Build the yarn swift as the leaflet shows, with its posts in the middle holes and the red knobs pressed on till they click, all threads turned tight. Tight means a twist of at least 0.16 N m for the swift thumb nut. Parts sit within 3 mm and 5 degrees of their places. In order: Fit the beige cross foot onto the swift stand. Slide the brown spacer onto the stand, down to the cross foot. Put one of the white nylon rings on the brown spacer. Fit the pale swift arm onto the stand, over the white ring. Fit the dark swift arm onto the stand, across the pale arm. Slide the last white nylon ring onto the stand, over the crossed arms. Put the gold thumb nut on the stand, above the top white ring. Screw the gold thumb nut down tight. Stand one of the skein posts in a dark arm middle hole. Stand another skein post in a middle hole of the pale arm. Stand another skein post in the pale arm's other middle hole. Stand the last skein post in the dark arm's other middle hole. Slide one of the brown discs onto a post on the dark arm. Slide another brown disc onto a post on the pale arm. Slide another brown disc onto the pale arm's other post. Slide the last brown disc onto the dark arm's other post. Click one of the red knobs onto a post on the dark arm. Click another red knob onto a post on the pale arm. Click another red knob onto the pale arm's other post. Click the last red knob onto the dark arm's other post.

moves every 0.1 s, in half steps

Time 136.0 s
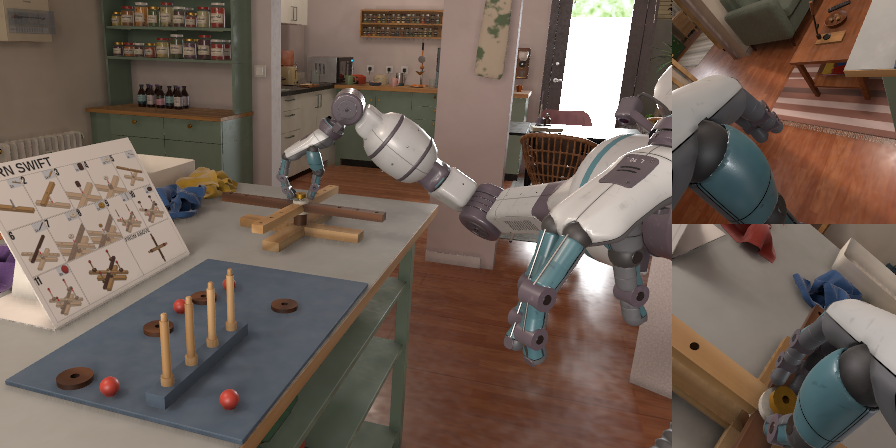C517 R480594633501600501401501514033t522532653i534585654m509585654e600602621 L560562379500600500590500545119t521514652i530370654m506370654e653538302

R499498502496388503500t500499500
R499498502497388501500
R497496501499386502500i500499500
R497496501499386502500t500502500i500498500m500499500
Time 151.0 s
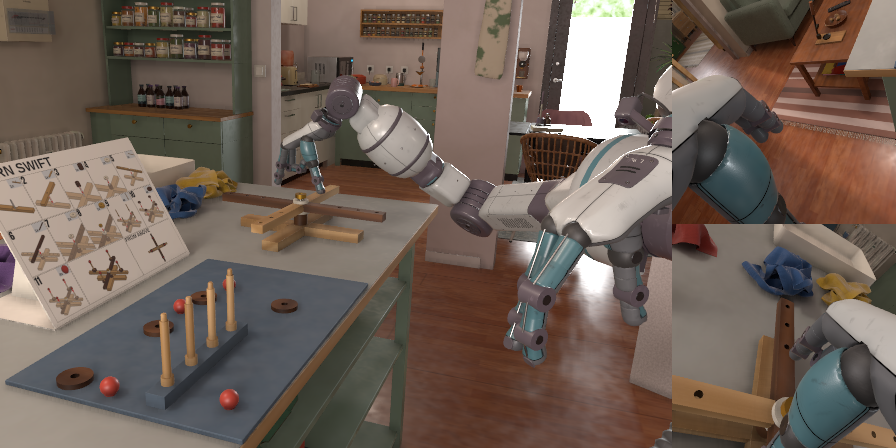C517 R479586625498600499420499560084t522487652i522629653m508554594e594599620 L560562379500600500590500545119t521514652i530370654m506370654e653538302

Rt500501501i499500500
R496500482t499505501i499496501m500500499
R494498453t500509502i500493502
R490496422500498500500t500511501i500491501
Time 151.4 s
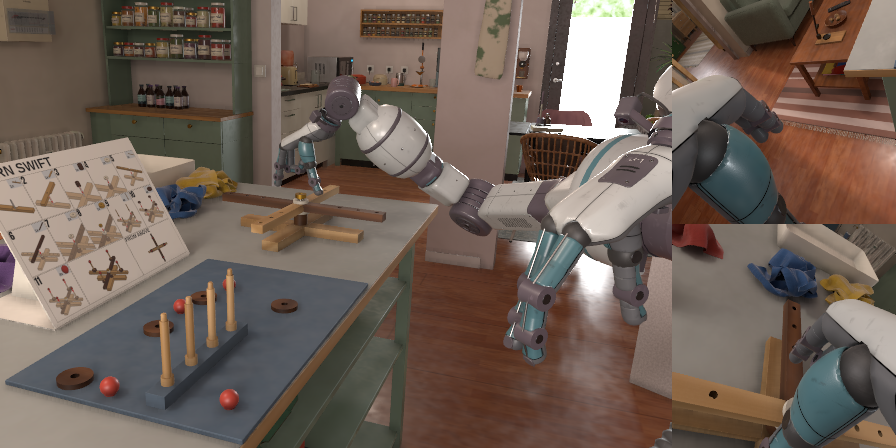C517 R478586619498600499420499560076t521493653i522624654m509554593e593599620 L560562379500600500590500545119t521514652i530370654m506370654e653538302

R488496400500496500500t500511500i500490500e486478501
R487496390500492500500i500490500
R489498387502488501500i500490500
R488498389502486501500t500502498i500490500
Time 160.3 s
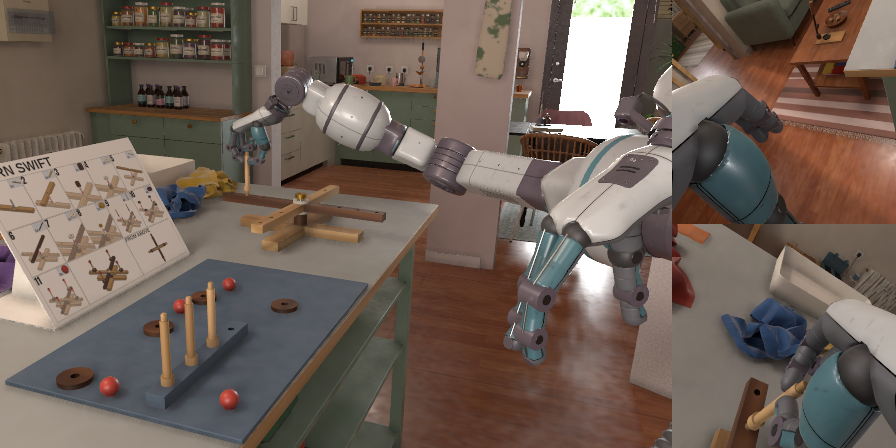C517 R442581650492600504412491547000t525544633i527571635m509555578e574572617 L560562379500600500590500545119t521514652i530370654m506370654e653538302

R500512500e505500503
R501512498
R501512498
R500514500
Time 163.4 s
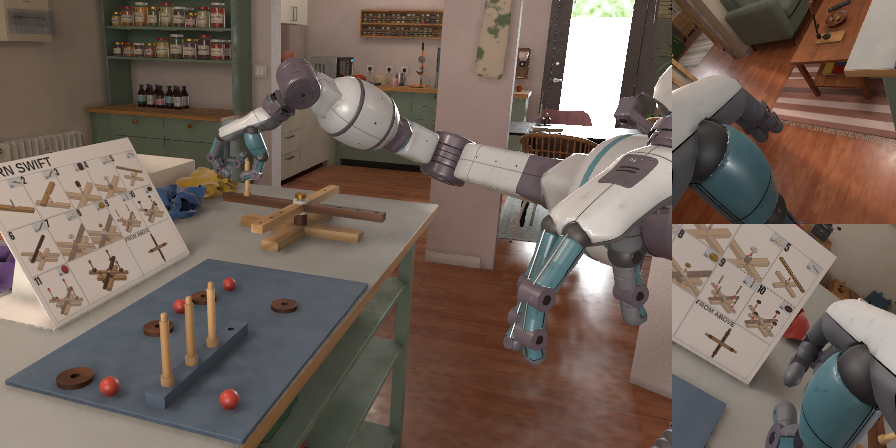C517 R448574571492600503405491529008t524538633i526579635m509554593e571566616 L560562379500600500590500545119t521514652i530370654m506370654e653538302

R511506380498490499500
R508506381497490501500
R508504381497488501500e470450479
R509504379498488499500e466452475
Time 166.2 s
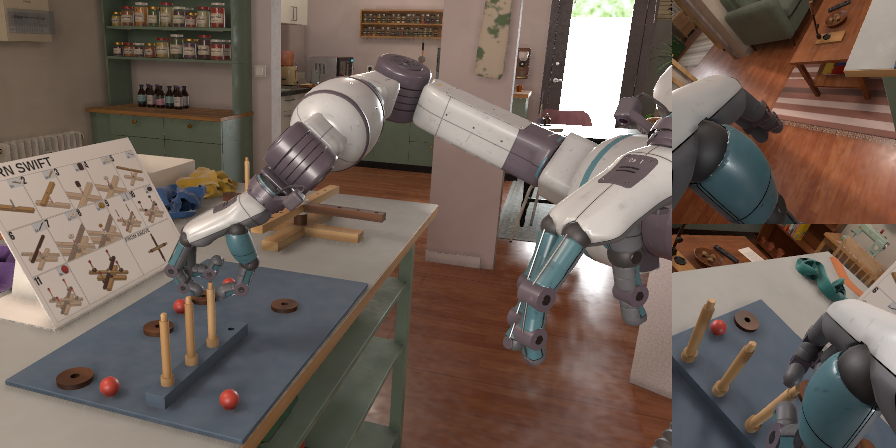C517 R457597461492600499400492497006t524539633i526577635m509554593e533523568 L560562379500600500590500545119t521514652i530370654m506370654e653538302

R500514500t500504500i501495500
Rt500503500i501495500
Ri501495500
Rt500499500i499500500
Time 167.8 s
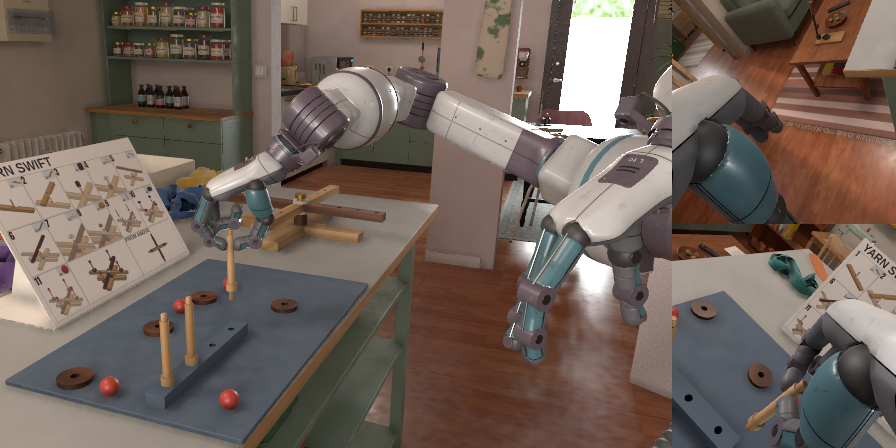C517 R461584486491600499400491498000t524544632i528571635m509554581e546531590 L560562379500600500590500545119t521514652i530370654m506370654e653538302

R521490612501504498500
R521490612501504498500m500502498
R521492612501504498500
R520492613501506498500
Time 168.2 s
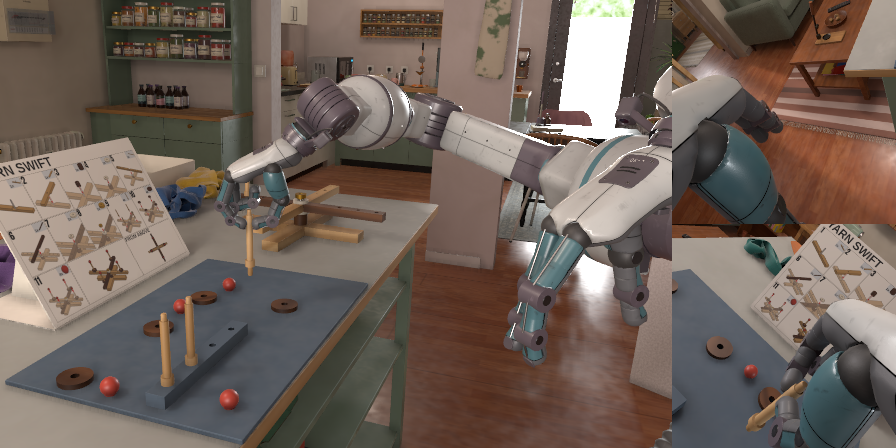C517 R465581509491600499400491501000t524544633i527570635m509556579e559546606 L560562379500600500590500545119t521514652i530370654m506370654e653538302

R520492613503506499500
R520490613503504499500
R518490613503504499500
R520490613501506498500e549586527
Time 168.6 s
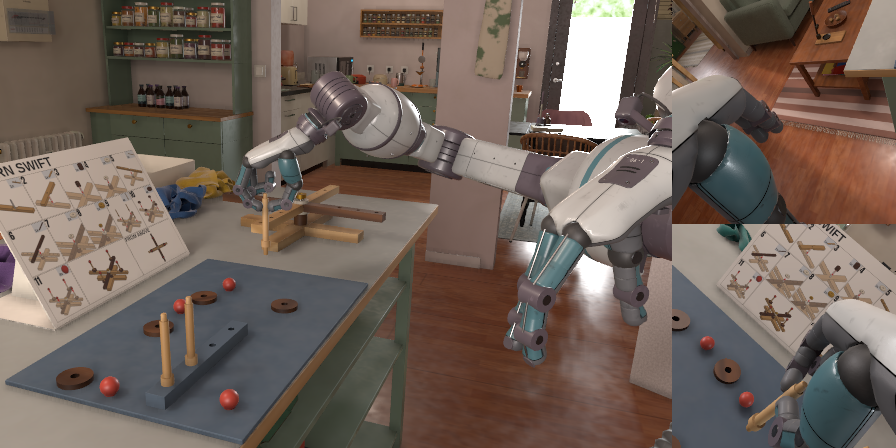C517 R469579532491600500400491504000t524544633i527570635m509556578e571566615 L560562379500600500590500545119t521514652i530370654m506370654e653538302

R520492613e551580523
R520490613503504499500e546574516
R520490613503506499500
R518488613
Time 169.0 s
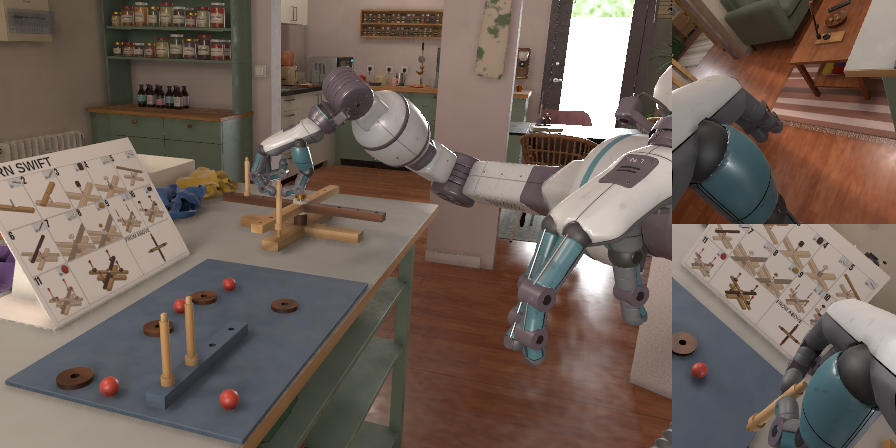C517 R474577555491600500401491507000t524544633i527570635m509556578e580583619 L560562379499600500590500545119t521514652i530370654m506370654e653538302

R517490614503506499500
R519490615
R520490613501506498500
R520490613
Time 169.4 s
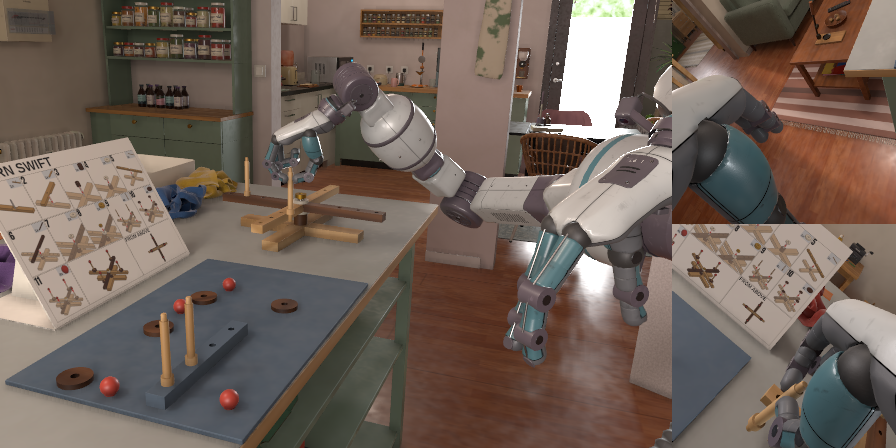C517 R478575578491600500401491510000t524544633i527570635m509556578e587595619 L560562379500600500590500545119t521514652i530370654m506370654e653538302

R519488615503506499500e524526502
R519488615e521518503
R520488613503506499500
R520488613
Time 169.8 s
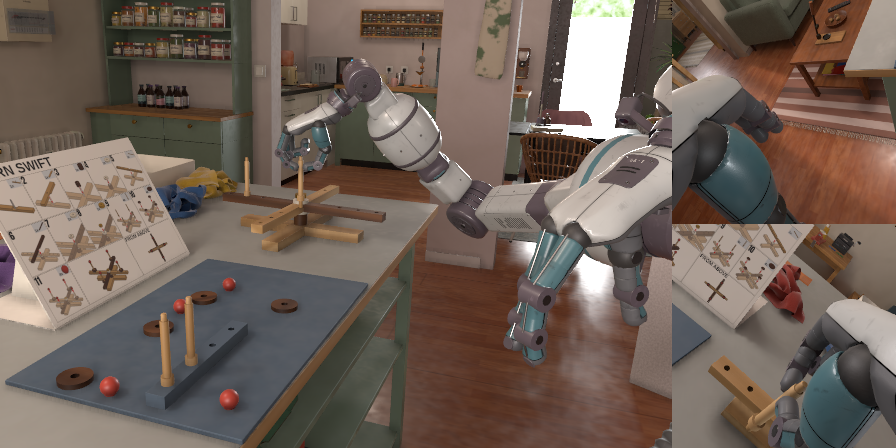C517 R482573601491600501401491513000t524544633i527570635m509556578e592600619 L560562379500600500590500545119t521514652i530370654m506370654e653538302

R517488614503506499500
R517488614
R520488613502506501500
R520488613
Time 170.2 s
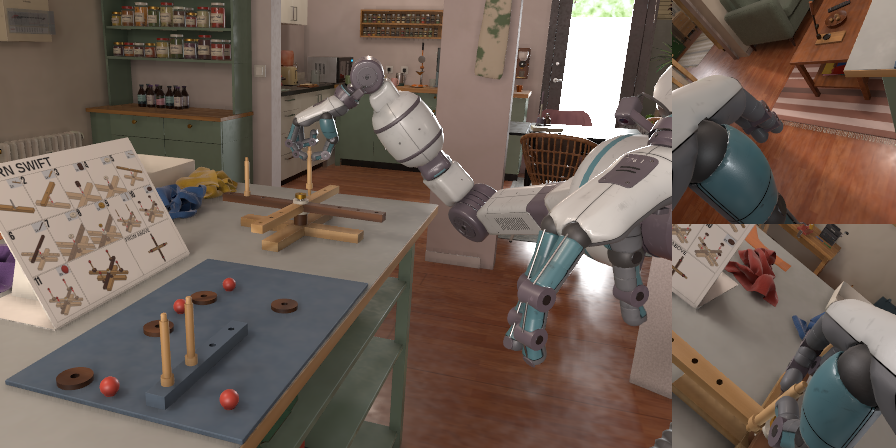C517 R486571624491600501402491516000t524544633i527570635m509556578e593602619 L560562379500600500590500545119t521514652i530370654m506370654e653538302

R520490613503506499500
R518488613
R520490613503504499500e501478507
R519496615502504501500e502478508
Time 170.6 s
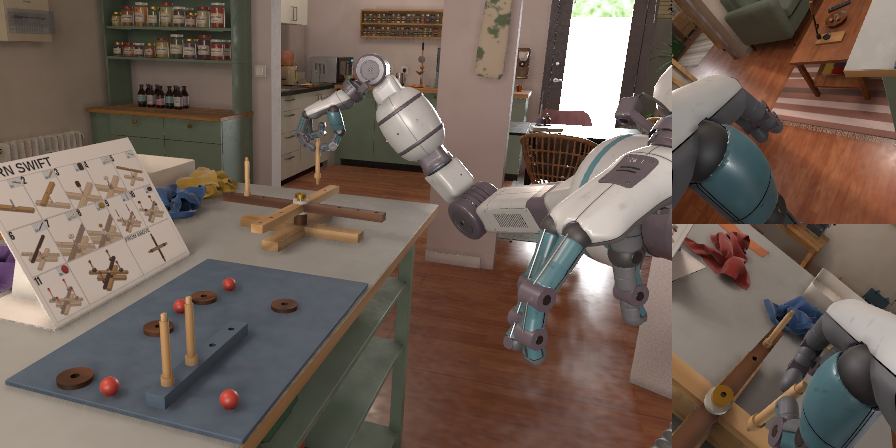C517 R490569647491600502402491519000t524544633i527570635m509556578e593600620 L560562379500600500590500545119t521514652i530370654m506370654e653538302

R518504613502504501500
R516520600
R513534585
R509542555503502499500
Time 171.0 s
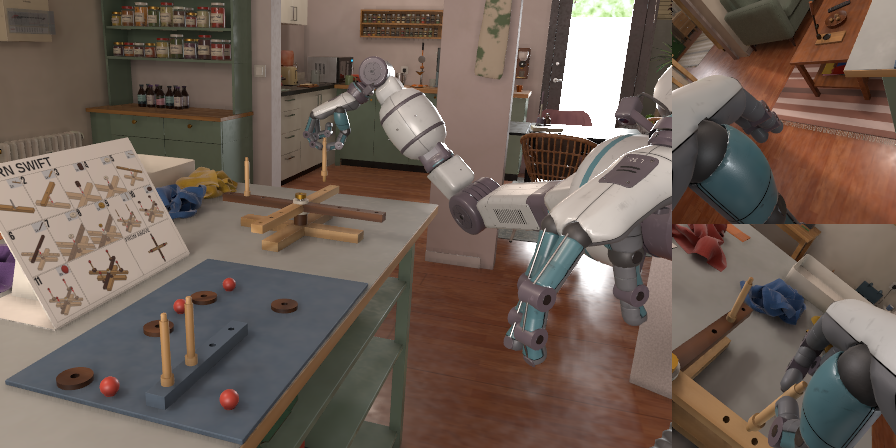C517 R494573668491600501402491520000t524544633i527570635m509556578e593598621 L560562379499600500590500545119t521514652i530370654m506370654e653538302

R504538527
R501522507
hold
hold
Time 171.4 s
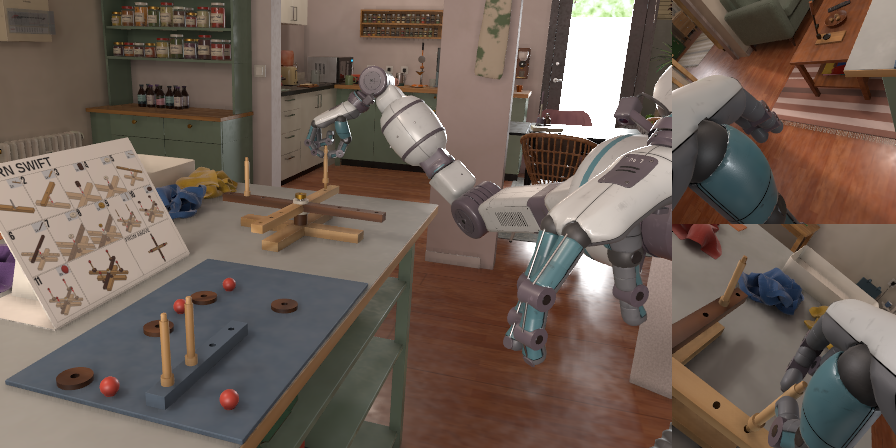C517 R495578671491600502403491521000t524544633i527570635m509556578e595600620 L560562379500600500590500545119t521514652i530370654m506370654e653538302

hold
R500502500
R498504499
R498508499
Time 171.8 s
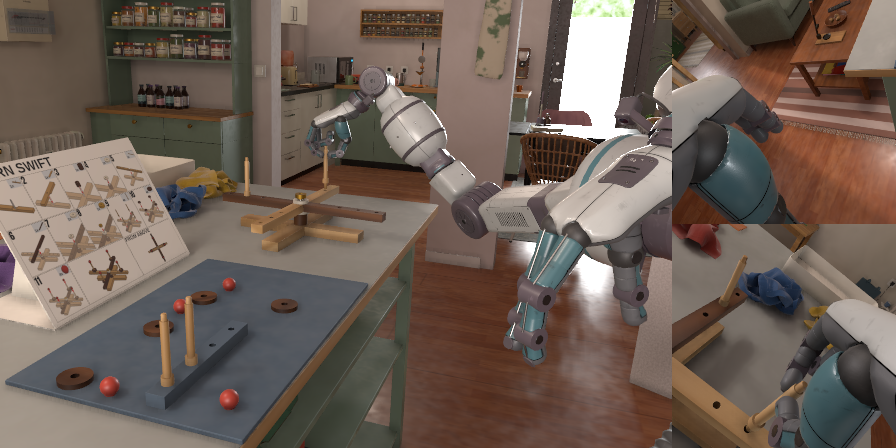C517 R495578671491600503403491521000t524544633i527570635m509556578e595600620 L560562379500600500590500545119t521514652i530370654m506370654e653538302

R500510500
R500512500
R500512500
R500512500
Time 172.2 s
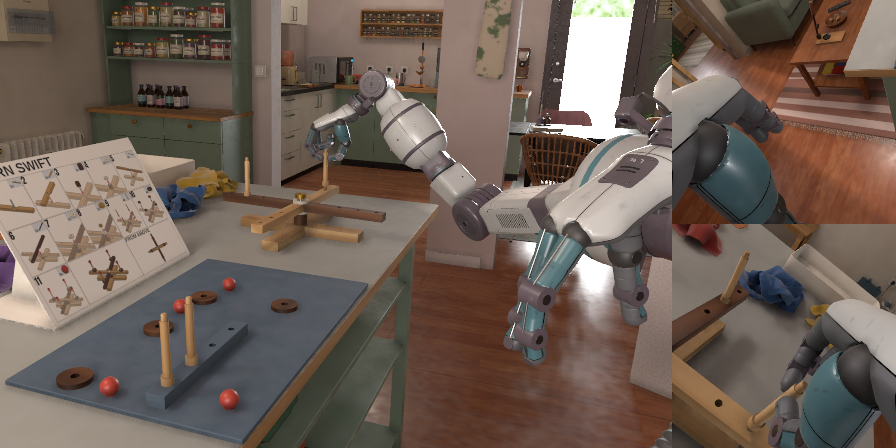C517 R494580671491600503403491521000t524544633i527570635m509556578e596602620 L560562379500600500590500545119t521514652i530370654m506370654e653538302

R500512500
R500512500
R500512500
R500512500
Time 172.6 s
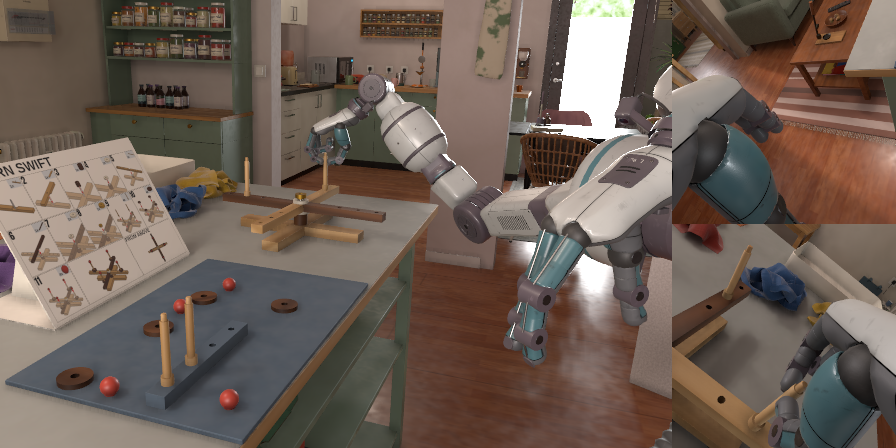C517 R494583671491600503403491521000t524544633i527570635m509556578e596603620 L560562379500600500590500545119t521514652i530370654m506370654e653538302

hold
hold
hold
Rt501503499i501497498
R500498500t500501500i500499500
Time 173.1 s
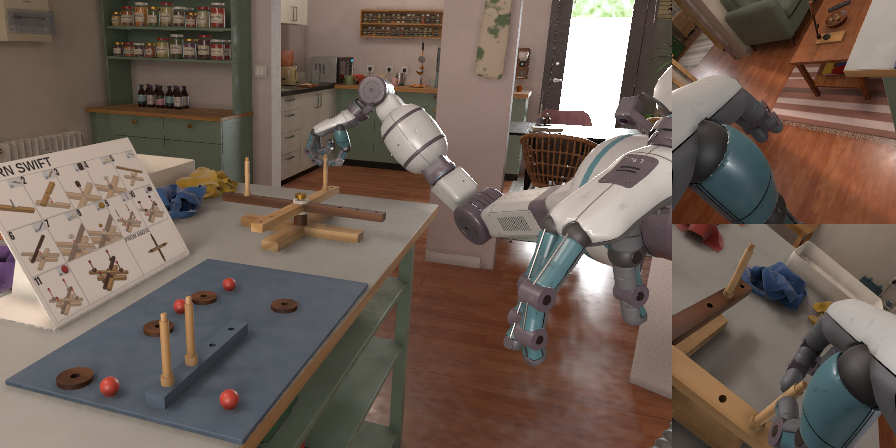C517 R494584671491600503403491521000t524543633i527570635m509556578e597604620 L560562379500600500590500545119t521514652i530370654m506370654e653538302

Rt500499500i500501500
hold
Rt500499500i500501500
R499496497t500499500i500501500
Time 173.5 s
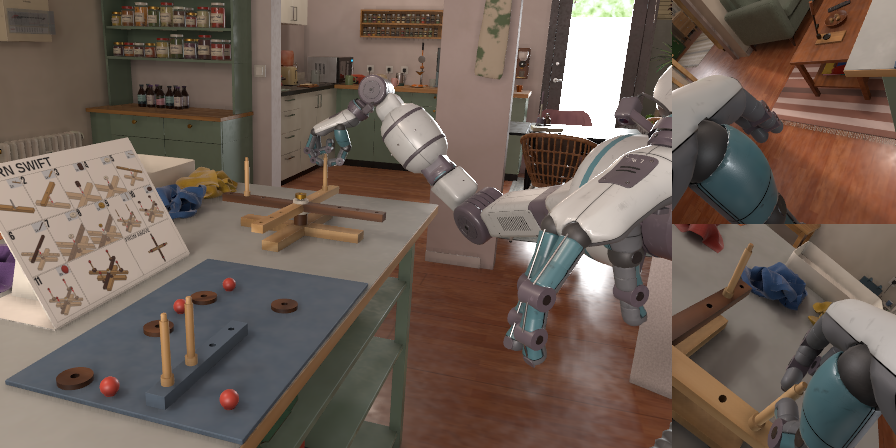C517 R494583671491600503403491521001t524542633i527572636m509556578e597604620 L560562379500600500590500545119t521514652i530370654m506370654e653538302

R497478485t500495500i499505500
R492458464t500491500i498510499m500499506
R486456429t500493500i499509500m500498509
R482470399t500497500i499505500m500498509
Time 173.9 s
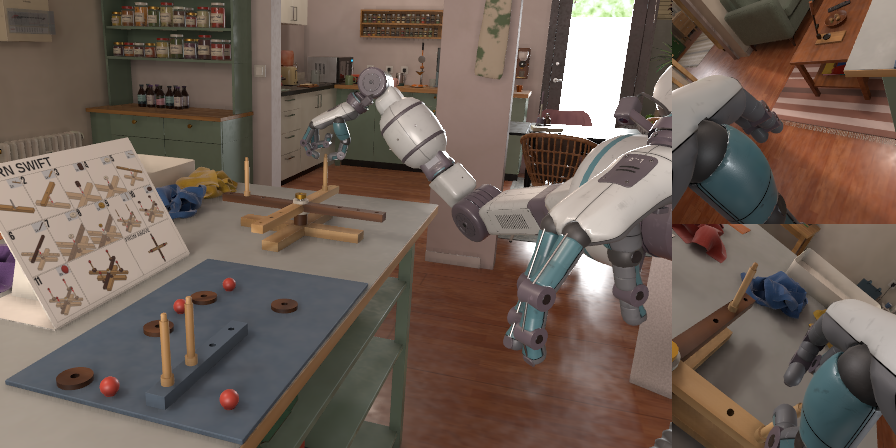C517 R493577664491600503403490521013t524534633i526581635m509555584e595602620 L560562379500600500590500545119t521514652i530370654m506370654e653538302

R476488385500498500500i500501500m500500507e505510498
R476498382498496499500m500500505
R478504381498494499500m500501504
R478504381
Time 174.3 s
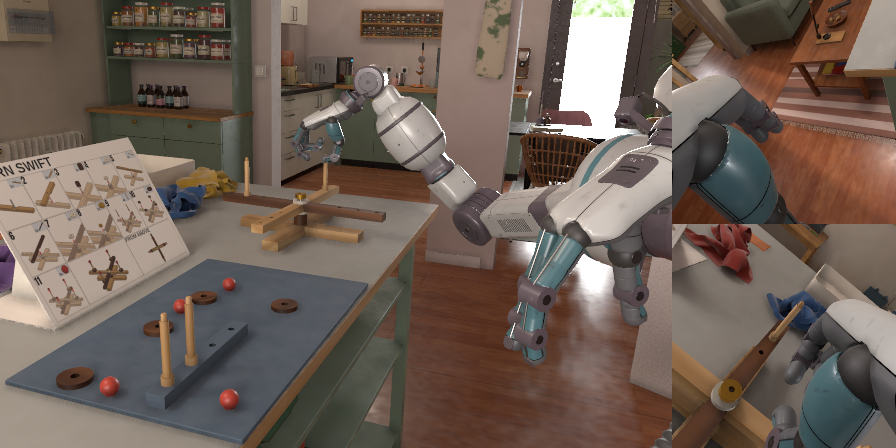C517 R488576640491600503402491519013t524534633i526582635m509554592e596605619 L560562379500600500590500545119t521514652i530370654m506370654e653538302

R478504381497494501500
R477502380497494501500
R478502381498494499500
R477502383498494499500
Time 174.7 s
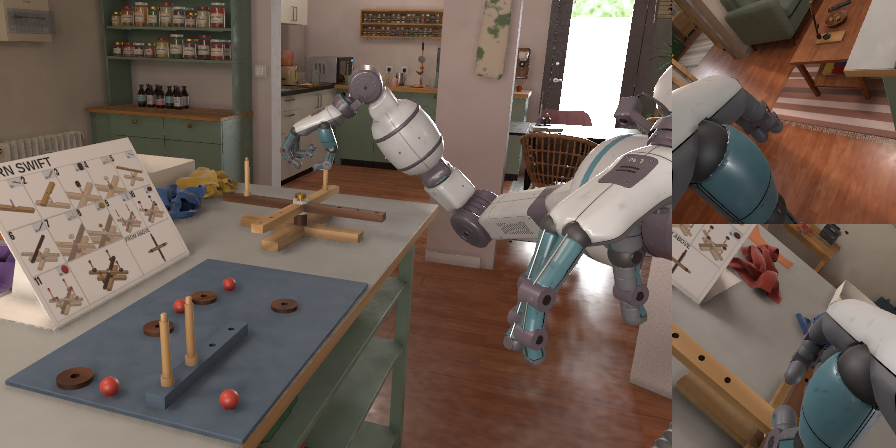C517 R484576616491600503402491516013t524534633i526582635m509555593e594605618 L560562379500600500590500545119t521514652i530370654m506370654e653538302

R477504383498494499500e487482502
R477502380497494501500e485476503
R477502380497494501500e478470502
R477502383497494501500e474464502
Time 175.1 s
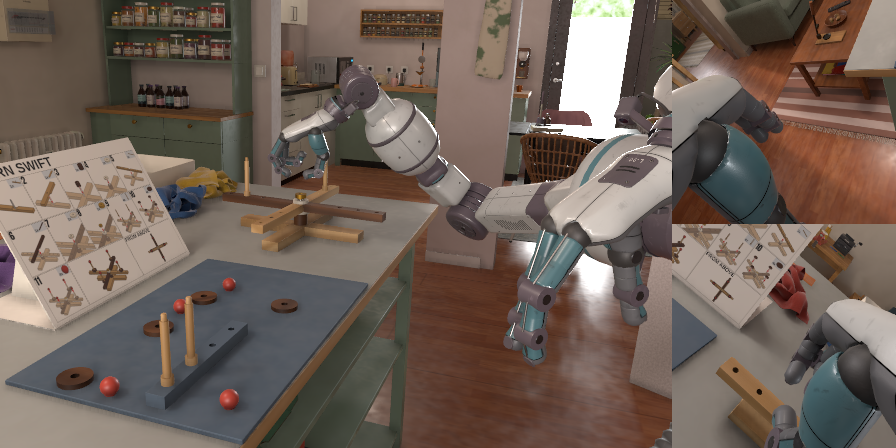C517 R479577592491600502401491512013t524534633i526582635m509555593e590600619 L560562379500600500590500545119t521514652i530370654m506370654e653538302

R477502383498494499500
R478502381498494499500
R478502381497494501500
R478502381497494501500
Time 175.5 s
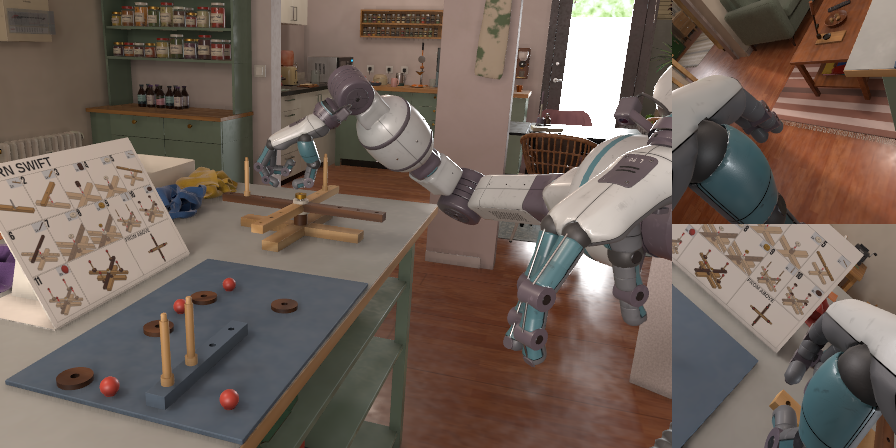C517 R475577568491600502401491508013t524534633i526582635m509555593e584590619 L560562379500600500590500545119t521514652i530370654m506370654e652538302

R478502381497494501500
R476500382497494501500
R476502382497494501500
R476502382499494502500
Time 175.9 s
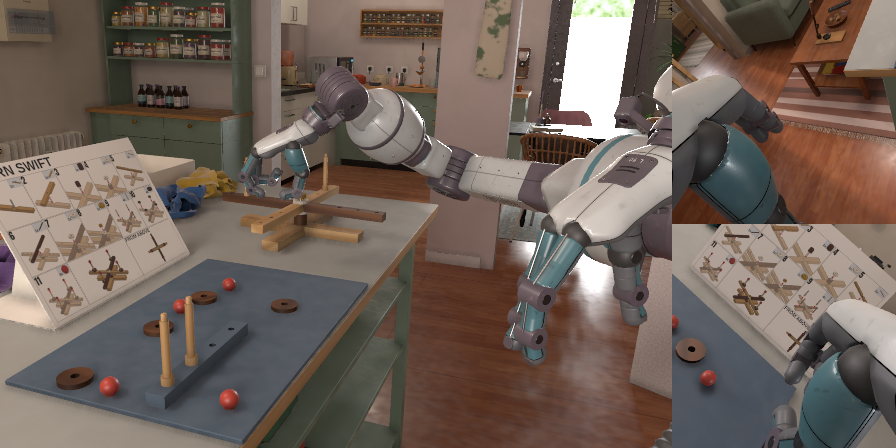C517 R470578544492600501400492504013t524534633i526582635m509555593e575574617 L560562379500600500590500545119t521514652i530370654m506370654e652538302

R477502383499494502500
R478500381497494501500
R478500381497494501500
R476500382497494501500e443396446
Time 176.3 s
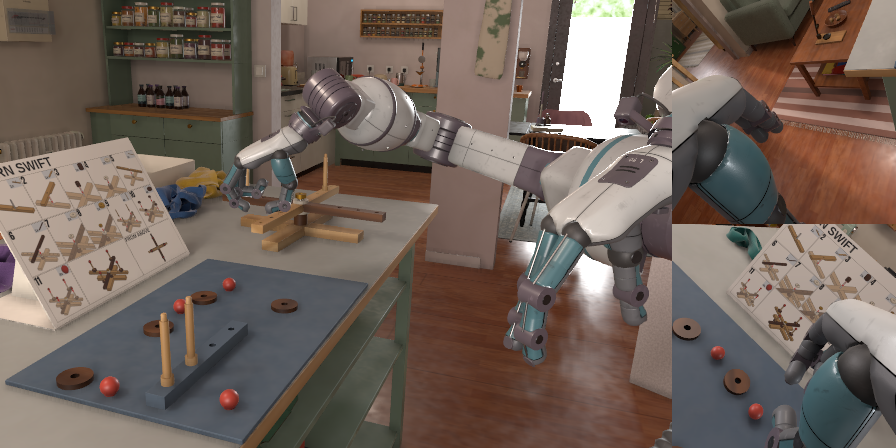C517 R466578520492600501400492500013t524534633i526582635m509555593e564552611 L560562379500600500590500545119t521514652i530370654m506370654e652538302

R476502382497494501500e440408438
R476502382497494501500
R476502382499494502500
R476498382499494502500
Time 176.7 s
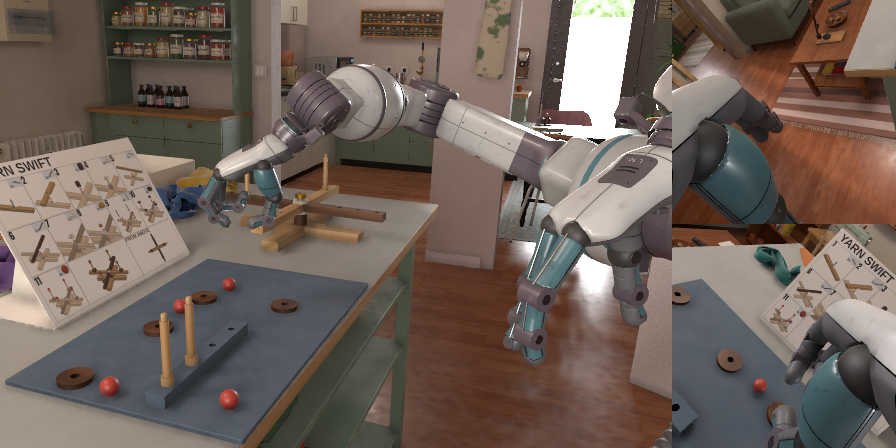C517 R461579496492600500400492497013t524534633i526582635m509555593e552533597 L560562379500600500590500545119t521514652i530370654m506370654e652538302

R477500380499494502500
R477500380497494501500e444442406
R477500380e446452402
R476502382497496501500e450458400
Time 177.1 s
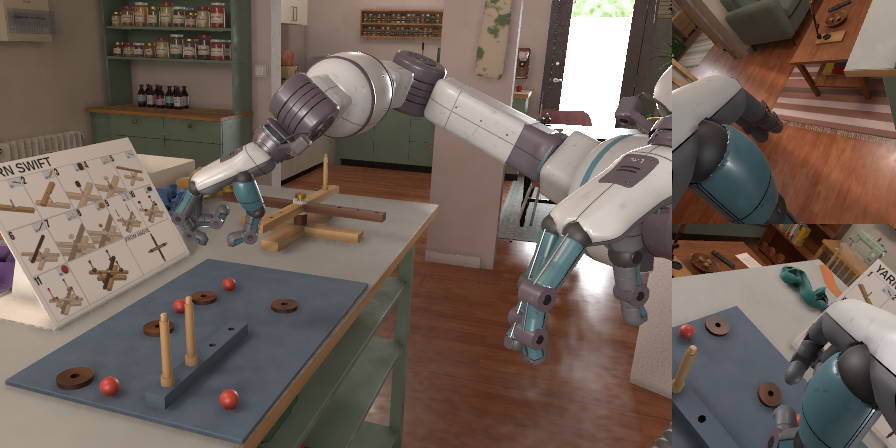C517 R457580472493600500401493493013t524534633i526582635m509555593e541520578 L560562379500600500590500545119t521514652i530370654m506370654e652538302

R476508382499496502500e453464399
R478516390t500501500i500498500
R484530416499498502500i500499500
R488538448t500503499i500497499m500500499
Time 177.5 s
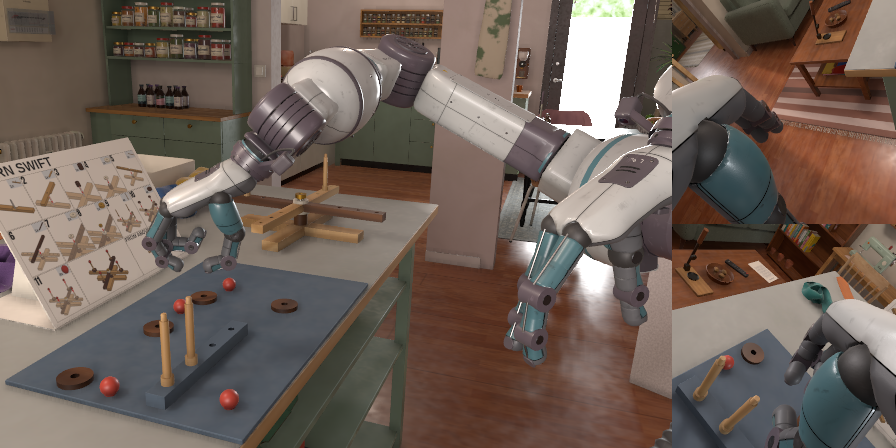C517 R453583450493600500401493491012t524535633i526581635m509555593e532514558 L560562379500600500589500545119t521514652i530370654m506370654e653538302

R494528478t500502500i500498500m500500501
Rt500501500m500499500
R500500500t501502499i501497499m500500498
Rt500501500i500500501m499500500
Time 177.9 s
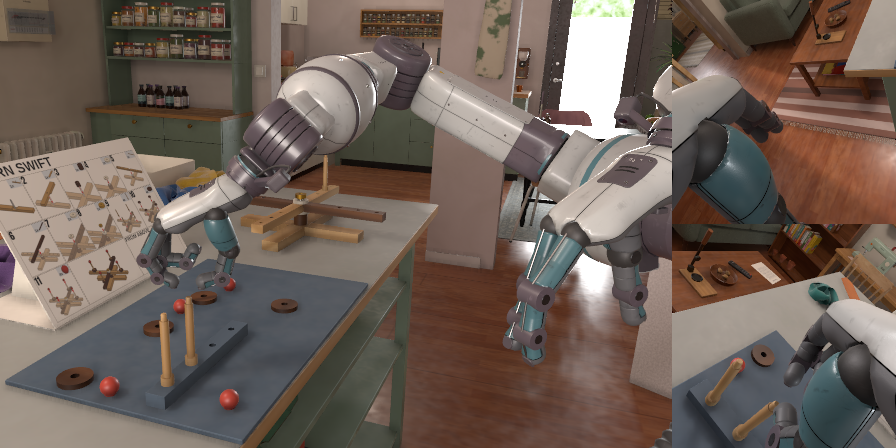C517 R452587447492600499401492491009t524537633i526578635m509554592e530515555 L560562379500600500590500545119t521514652i530370654m506370654e653538302

Ri500499500m499500500
Rt500500501i500501501m500500502
Ri500501500
R498500499
hold
